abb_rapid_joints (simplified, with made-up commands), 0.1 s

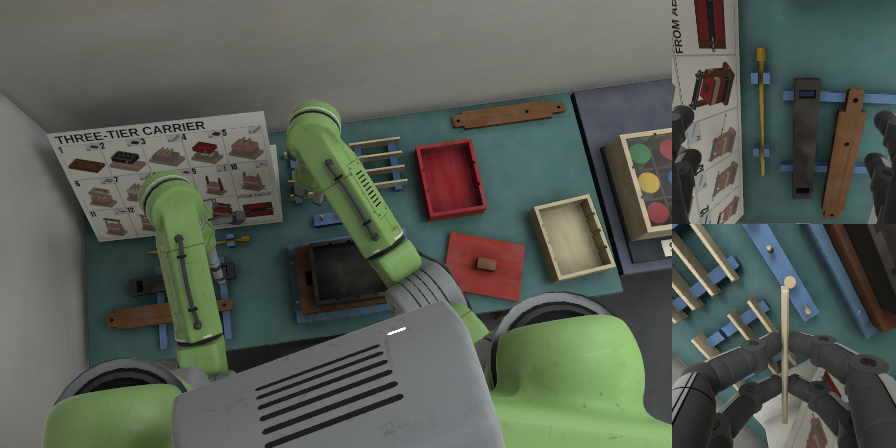R joints -25 -6 52 62 53 -138 -70, 473 -11 143, 1 1 -100, -85 53 0, 0, tips 18 -7 146, 18 9 146, -18 8 146, -18 -8 146. L joints 2 -34 60 86 60 -147 58, 391 210 145, 0 0 -100, -100 0 0, 126, tips 18 74 147, 18 -74 147, -18 -74 147, -18 74 147. Torso joints 802. Base. Camera 94 4 1235, 26 -3 -96, -15 -99 -1
T_ROB_R: MoveAbsJ [-25.3,-6.0,52.4,62.3,52.5,-137.8,-70.1], v10, fine, tool0;
T_ROB_R: g_MoveTo 0.0;
T_ROB_R: Set_thumb [18.4,-6.6,146.3];
T_ROB_R: Set_index [18.4,8.8,146.4];
T_ROB_R: Set_middle [-18.4,7.9,146.3];
T_ROB_R: Set_ring [-18.4,-7.6,146.0];
T_ROB_L: MoveAbsJ [2.2,-33.6,59.9,86.2,59.6,-147.4,57.6], v10, fine, tool0;
T_ROB_L: g_MoveTo 126.1;
T_ROB_L: Set_thumb [18.4,74.0,146.6];
T_ROB_L: Set_index [18.4,-74.0,146.6];
T_ROB_L: Set_middle [-18.4,-74.0,146.6];
T_ROB_L: Set_ring [-18.4,74.1,146.6];
Set_torso [802.1];
Set_base [0.0,0.0,0.0];

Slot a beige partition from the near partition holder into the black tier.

T_ROB_R: MoveAbsJ [-27.1,-16.3,61.9,63.8,55.1,-140.5,-50.9], v500, fine, tool0;
T_ROB_R: g_MoveTo 0.2;
T_ROB_R: Set_thumb [18.4,4.1,141.1];
T_ROB_R: Set_index [18.4,-6.2,139.4];
T_ROB_R: Set_middle [-18.4,-7.5,138.7];
T_ROB_R: Set_ring [-18.4,5.9,139.3];
T_ROB_L: MoveAbsJ [2.2,-33.5,59.9,86.2,59.5,-147.3,57.6], v10, fine, tool0;
T_ROB_L: Set_index [18.4,-74.1,146.5];
T_ROB_L: Set_middle [-18.4,-74.1,146.5];
